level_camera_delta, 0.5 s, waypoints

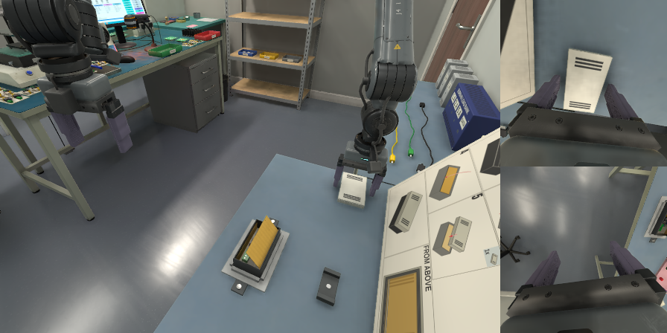R -285 263 405, 0 100 0, 98 0 -18, 94. L 290 473 509, 0 100 0, -92 0 39, 84. Base. Camera 493, 0 62 78, 100 -1 0

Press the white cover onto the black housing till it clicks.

R500500500 L500507500500500500460 B500500500
